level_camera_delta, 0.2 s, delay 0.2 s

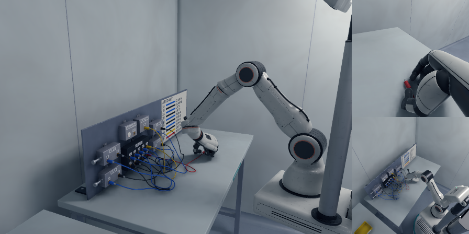R 165 612 1473, -13 87 48, 97 1 25, 11, tips 25 43 155, 25 90 157, 9 61 105, -14 57 94, -30 55 84. Base. Camera 1471, 0 26 97, 100 -1 0

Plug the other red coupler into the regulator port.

R499498501500543500501t500500500i500500500m500500500r500500500l500500500 B500500500
